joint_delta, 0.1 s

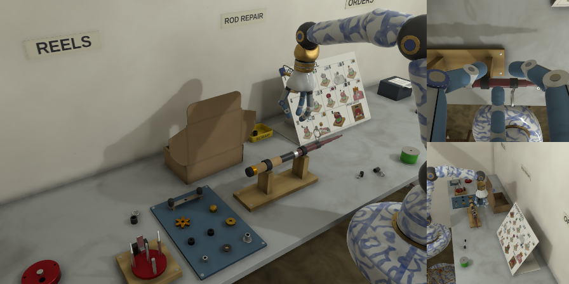R joints -17 17 -32 92 11 73 119, 504 -56 201, 2 3 -100, -71 -70 -4, 31, tips 0 -24 146, 20 12 147, -21 12 147. Torso joints 437. Base. Camera -3 871 703, 59 -63 -51, -73 -68 -1

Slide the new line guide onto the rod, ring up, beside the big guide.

R438497504505500519663501t500500500i500500500m500500500 B500500500
